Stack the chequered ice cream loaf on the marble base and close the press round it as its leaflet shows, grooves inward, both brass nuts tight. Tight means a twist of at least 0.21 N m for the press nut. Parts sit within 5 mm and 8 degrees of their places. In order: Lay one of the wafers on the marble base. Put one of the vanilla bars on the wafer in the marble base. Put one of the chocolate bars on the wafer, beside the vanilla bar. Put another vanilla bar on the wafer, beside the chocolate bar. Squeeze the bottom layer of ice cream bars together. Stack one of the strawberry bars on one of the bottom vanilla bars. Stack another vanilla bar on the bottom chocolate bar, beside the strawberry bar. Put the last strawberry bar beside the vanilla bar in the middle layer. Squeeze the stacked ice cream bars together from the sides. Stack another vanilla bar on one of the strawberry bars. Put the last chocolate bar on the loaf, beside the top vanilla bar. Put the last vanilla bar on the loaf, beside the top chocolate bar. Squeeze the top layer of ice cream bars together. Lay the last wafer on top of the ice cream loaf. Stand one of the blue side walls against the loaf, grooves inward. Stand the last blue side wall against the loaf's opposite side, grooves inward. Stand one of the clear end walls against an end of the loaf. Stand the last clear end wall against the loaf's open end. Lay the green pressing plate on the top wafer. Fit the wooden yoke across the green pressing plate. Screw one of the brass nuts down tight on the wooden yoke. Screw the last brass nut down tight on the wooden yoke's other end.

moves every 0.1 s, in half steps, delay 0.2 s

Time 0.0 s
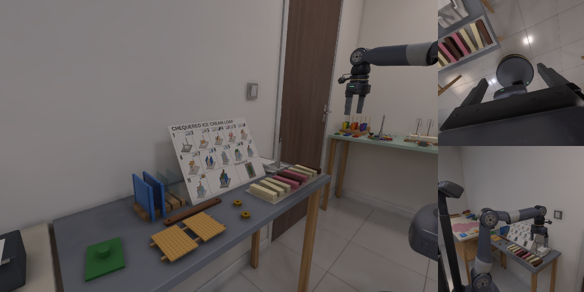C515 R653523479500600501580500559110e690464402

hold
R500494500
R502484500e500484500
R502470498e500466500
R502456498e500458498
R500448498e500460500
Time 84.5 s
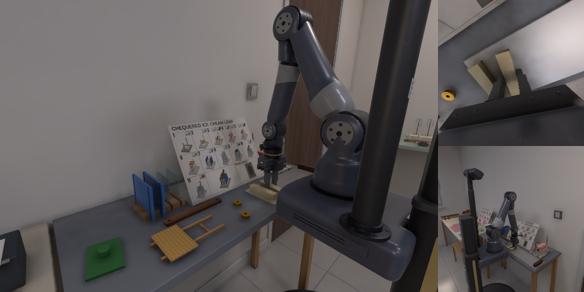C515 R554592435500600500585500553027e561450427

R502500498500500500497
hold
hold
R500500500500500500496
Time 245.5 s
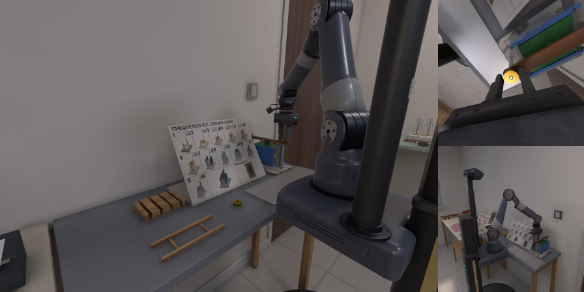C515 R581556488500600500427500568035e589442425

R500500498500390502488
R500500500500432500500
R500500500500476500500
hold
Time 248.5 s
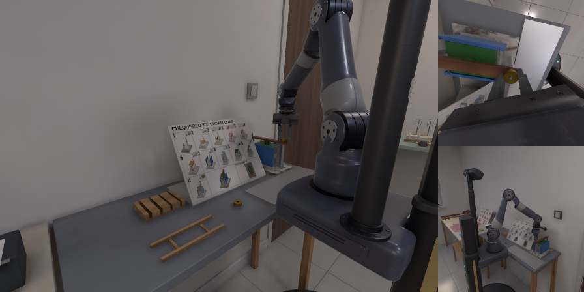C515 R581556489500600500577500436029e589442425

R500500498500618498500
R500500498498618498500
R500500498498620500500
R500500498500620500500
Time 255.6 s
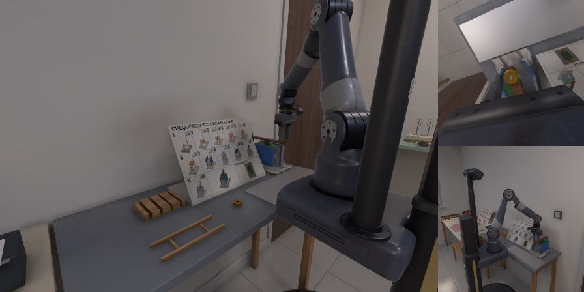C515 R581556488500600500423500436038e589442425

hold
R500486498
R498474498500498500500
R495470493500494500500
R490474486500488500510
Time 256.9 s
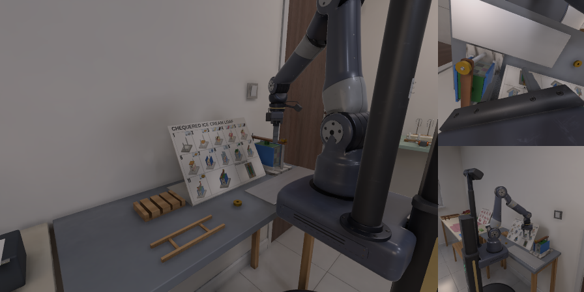C515 R559554460500600500499500400048e585436405

R432548409498422502500
R432554411498422502500
R432558413500424502500
R433560416500426502500
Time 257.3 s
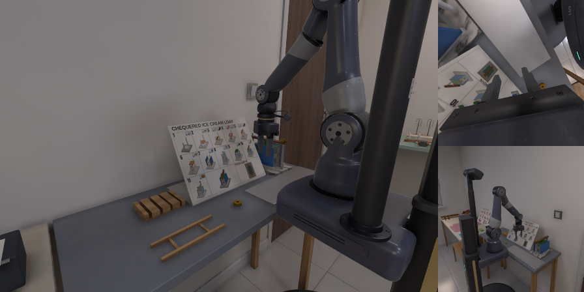C515 R545563442500600500549500413048e577437404

R439560419498430502500
R440558423498432502500
R446548434498442502500
R455542442498450502500
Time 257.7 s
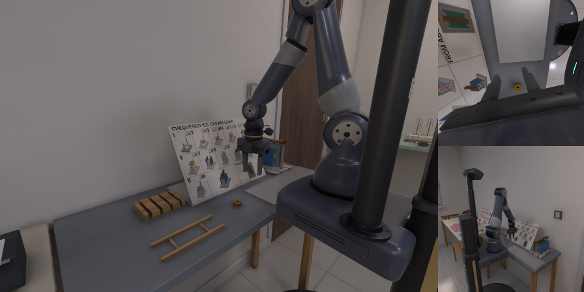C515 R529578422500600501590500457048e561442405

R465534454500460502500
R472526465500468502500
R480516476498478500500
R490510486498488500500
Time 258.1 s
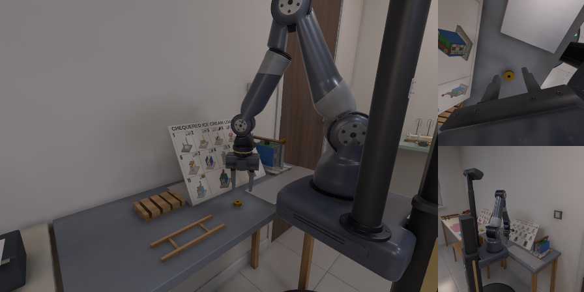C515 R522585412500600501599500485048e549447402

R497504493
hold
hold
hold
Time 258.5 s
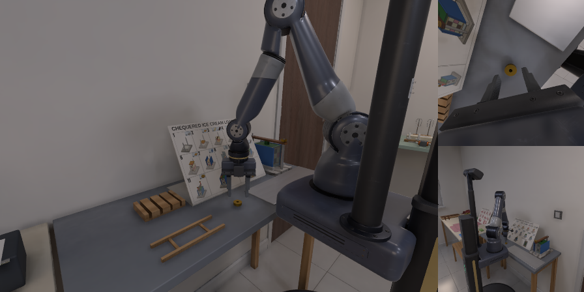C515 R519587409500600500600500493048e547448401

hold
hold
hold
R504500503
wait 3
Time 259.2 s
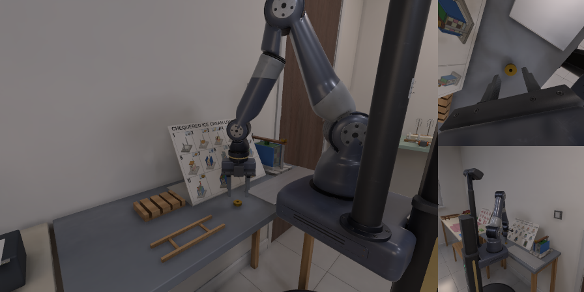C515 R520587410500600500600500493048e547448402

R502512500500498500492
R502524500
R500532502
R500532502
R502524500
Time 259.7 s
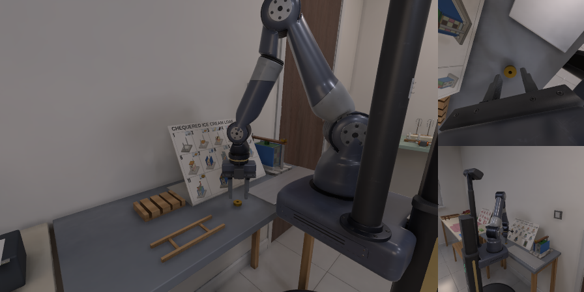C515 R520590410500600500600500494040e542452403

R502514500502500502484
R502506500
R502500500500500500500
hold
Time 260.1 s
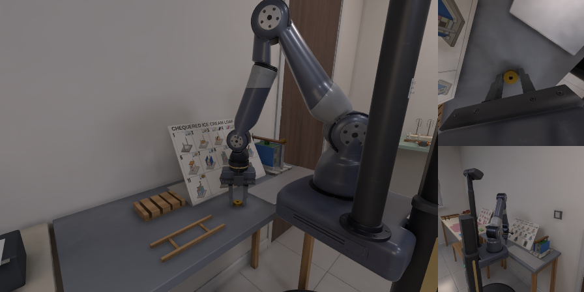C515 R520595410500600500600500494029e539454404

hold
R502500500500500500493
R502500500500500500504
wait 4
R502486502
R507474507500494500500
R520466528500478500500
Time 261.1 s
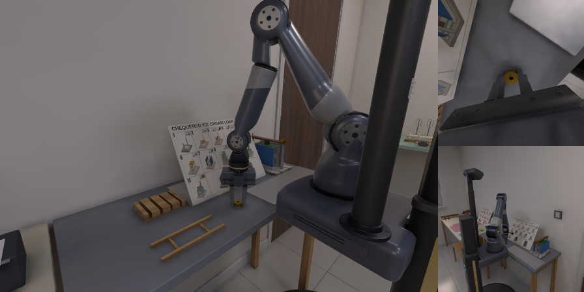C515 R520594410500600500600500494029e540454404

R532460552500462500500
R544452573500448500500
R552446586500438500500
R555444593500434500500
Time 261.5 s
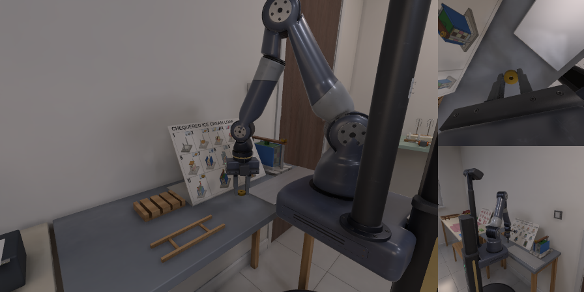C515 R527584423499600500596501527029e551447408

R555444593500432500500
R555444593500430498500
R557442595502430498500
R557442597502430498500
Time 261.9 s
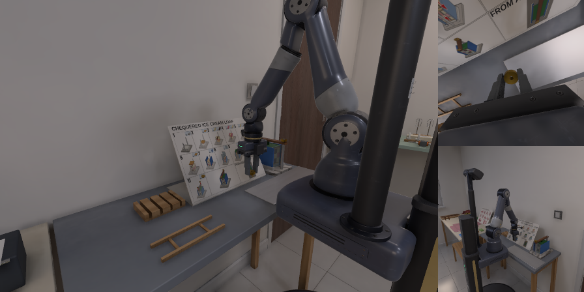C515 R539572443499600500570501571029e568441412

R555444595500430498500
R553444596500430500500
R550444600500430500500
R543450607502430498500
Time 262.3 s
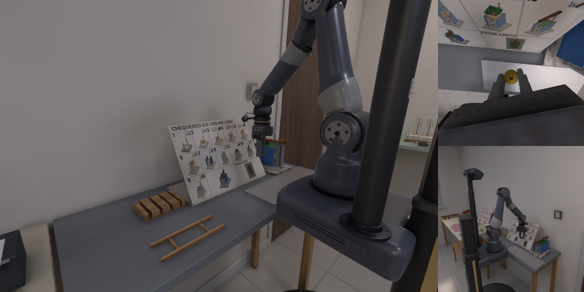C515 R549561461499600500532501595029e579439413

R531458613502430498500
R517468616500432500500
R502476618500436500500
R488486616502442500500
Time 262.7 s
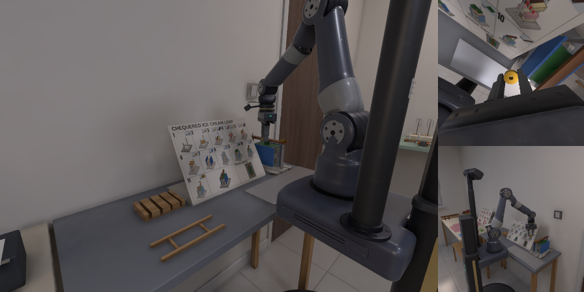C515 R556551488499600499474501597029e581442422

R480494608502450500500
R476500593502460500500
R475504577502468500500
R478504559502476500500
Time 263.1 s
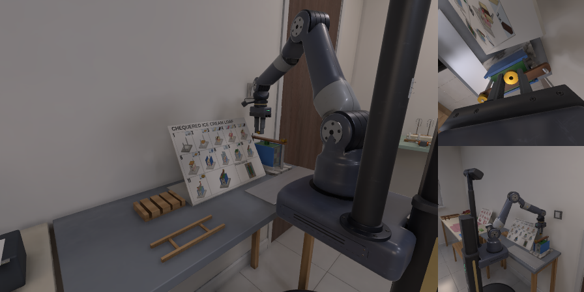C515 R553550508500600499445500583029e577451438

R482504546502482500500
R489500531502488500500
R493500517500492500500
hold
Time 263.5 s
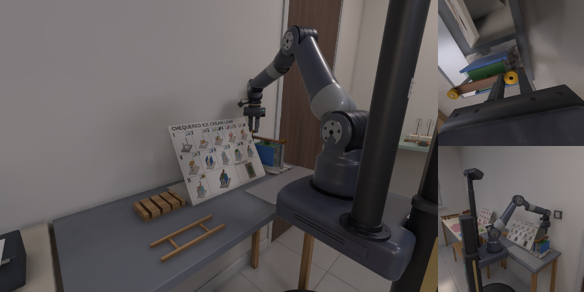C515 R548551520500600500433500574029e574458446

R500498500
hold
hold
hold
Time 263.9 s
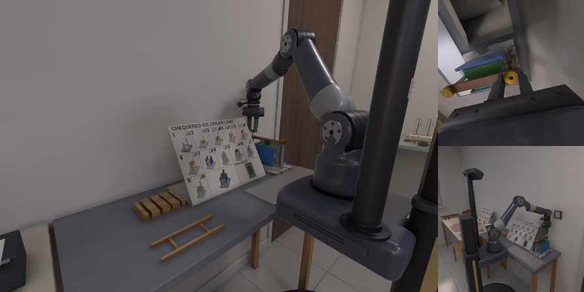C515 R548551520500600500432500573029e573459447

hold
hold
R501498496
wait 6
R505500507500512500500
R508502515500524500500
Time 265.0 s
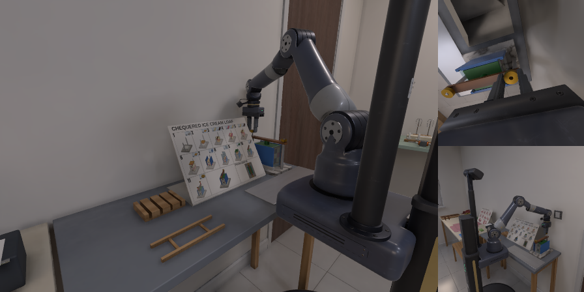C515 R548551520500600500432500573029e573458446

R507504517500524500500
R506504513502516500500
R505502507502492500500
R504504501500468502500
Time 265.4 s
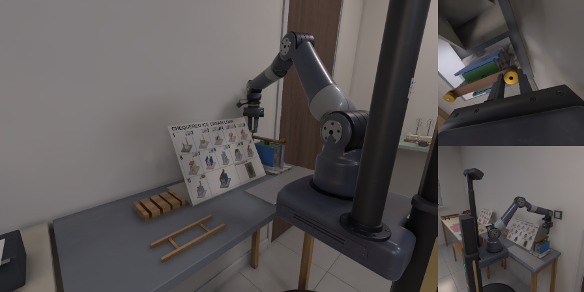C515 R549552523500600500444500583029e573461449

R502504498500456502500
R500504498500456500500
R500504498500454500500
R500506498500456500500
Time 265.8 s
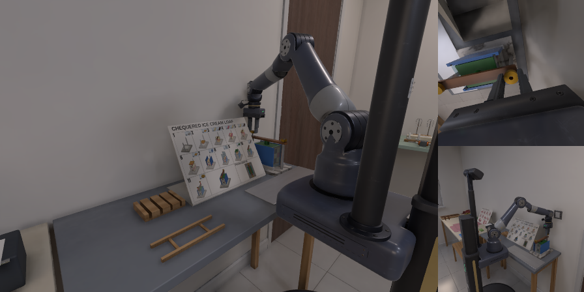C515 R550553524500600500423500564029e574461449

R502504498500464500500
R502506498500472500500
R502508498502478500500
R502508498502480500500
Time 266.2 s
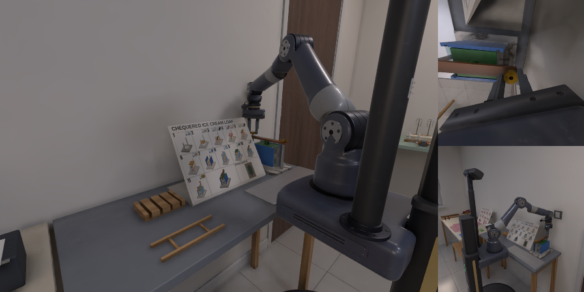C515 R550555524500600500408500540029e573462450

R502504498500486500500
hold
hold
R502504498500548500500
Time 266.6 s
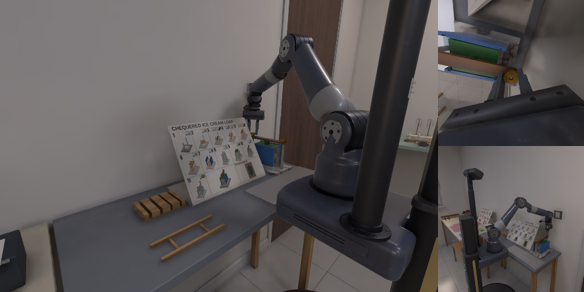C515 R549555524500600500405500530028e573462450

R500504498500594500500
R500504498500610500500
R500504498500612500500
R502504498498616500500
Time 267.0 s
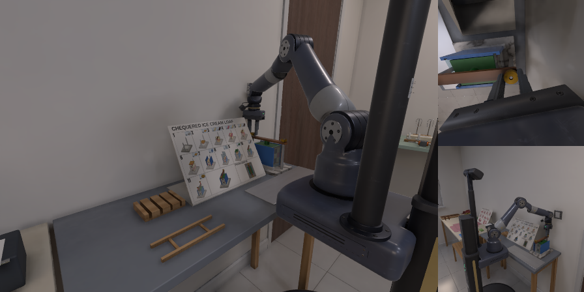C515 R549555524499600501434499575028e573462450

R502504498498614500500
R502504498500614498500
R502504498500614498500
R500504498498614500500
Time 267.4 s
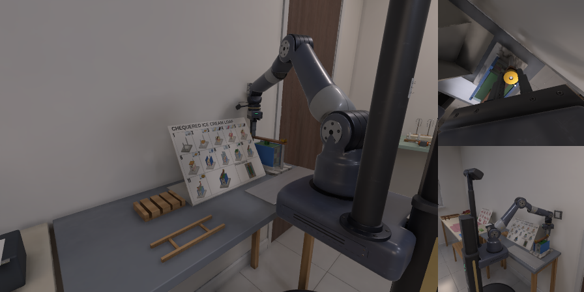C515 R549555524500600501513499599028e573462450

R500504498500614500500
R502504498500614500500
R502504498500616500500
R502504498500616500500
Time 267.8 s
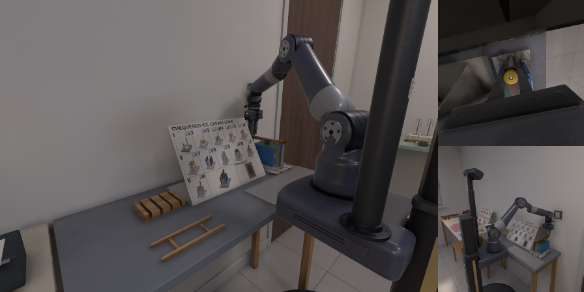C515 R549556524500600501582500557028e573462450

R500504498500614500500
R500504498500614500500
R500504498500614500500
R500504498500614500500
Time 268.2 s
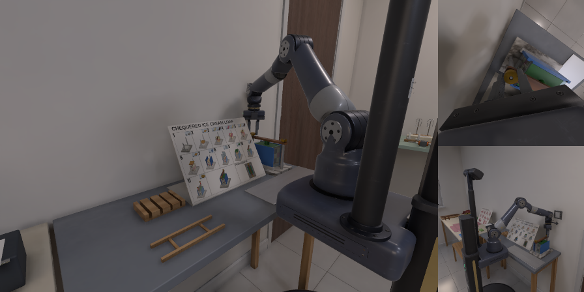C515 R550556524500600500597500475028e573462450

R500504498500606500510
R500504498500566500507
R500502500500524500500
hold
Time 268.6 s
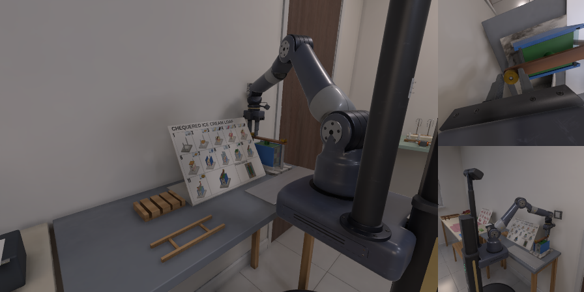C515 R550556524500600500558500419038e573462450

R502498498500494500500
R502498498500454500500
R500496498500412500500
R500496498500392502500
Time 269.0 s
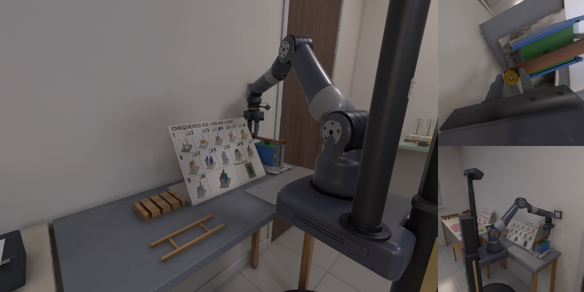C515 R550556524500600500575500434035e573462451

R500496498500388502500
R502498498500386500500
R500498498500390500500
R500498498500390500500
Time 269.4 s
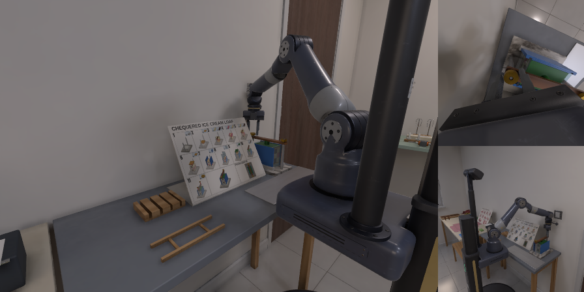C515 R550556524500600500600500501035e573462450

R500498498500390502500
R502498498500388502500
R502500498500386500500
R502500498500388500500
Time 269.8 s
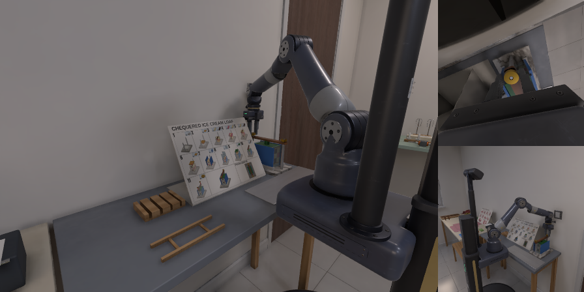C515 R550556524500600500557500582035e573462450

R500498498500390500500
R500498498502388502500
R500498498500388502500
R502498498500390500500
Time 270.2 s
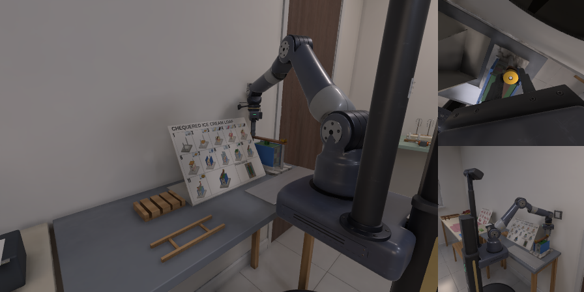C515 R549556524499600500476500597035e573462450

R502498498502390500500
R500498498500390500500
R500498498500396500488
R500500498500434500500
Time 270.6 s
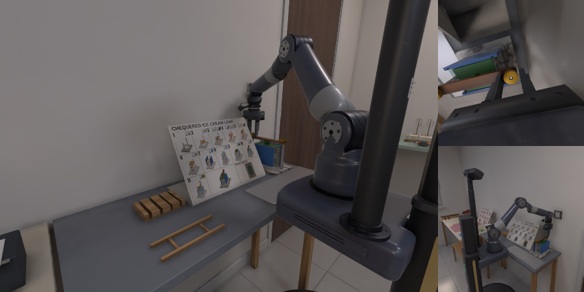C515 R549556524500600500413500548035e573462450

R502498498500476502500
hold
hold
R502498500502500500493
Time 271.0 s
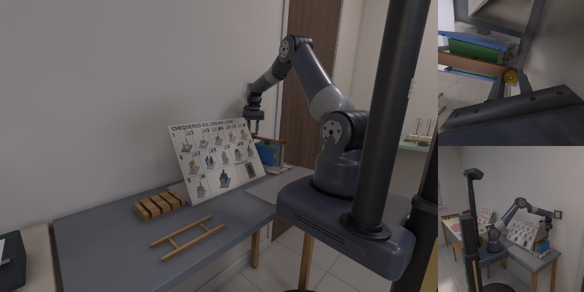C515 R550556524500600500405500530029e573462450

R502498500502500500504
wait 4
R500498500500548500500
R500498500500594500500
R502498500502610498500
R502498500500612498500
